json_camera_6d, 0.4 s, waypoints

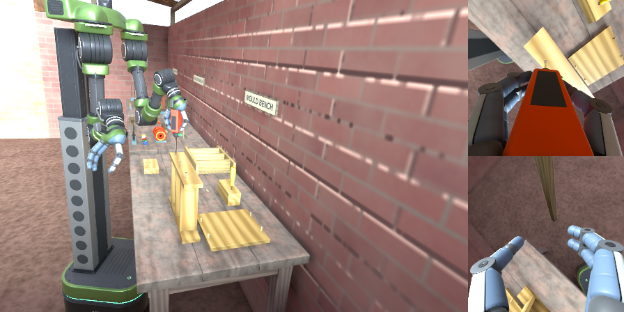R -444 37 999, -23 92 -30, -91 -10 41, 70, tips 0 -44 146, 12 42 147, -12 43 147. L -270 -130 1391, -7 95 30, 90 19 -40, 35, tips 0 25 144, 12 -27 145, -12 -27 146. Base. Camera 745, 8 -95 -31
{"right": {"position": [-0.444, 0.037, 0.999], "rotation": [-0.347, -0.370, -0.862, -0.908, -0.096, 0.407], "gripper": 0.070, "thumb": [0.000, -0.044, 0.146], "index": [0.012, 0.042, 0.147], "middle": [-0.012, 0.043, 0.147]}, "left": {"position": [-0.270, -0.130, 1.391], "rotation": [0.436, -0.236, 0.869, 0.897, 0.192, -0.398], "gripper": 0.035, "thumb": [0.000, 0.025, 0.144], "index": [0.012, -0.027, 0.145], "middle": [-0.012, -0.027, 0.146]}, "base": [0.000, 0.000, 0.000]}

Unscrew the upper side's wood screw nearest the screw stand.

{"right": {"position": [-0.443, 0.038, 0.999], "rotation": [-0.347, -0.370, -0.862, -0.908, -0.096, 0.407], "gripper": 0.070, "thumb": [0.000, -0.044, 0.146], "index": [0.012, 0.043, 0.147], "middle": [-0.012, 0.043, 0.147]}, "left": {"position": [-0.270, -0.120, 1.395], "rotation": [0.430, -0.239, 0.871, 0.899, 0.199, -0.389], "gripper": 0.021, "thumb": [0.000, -0.006, 0.129], "index": [0.012, -0.001, 0.137], "middle": [-0.012, 0.001, 0.137]}, "base": [0.000, 0.000, 0.000]}
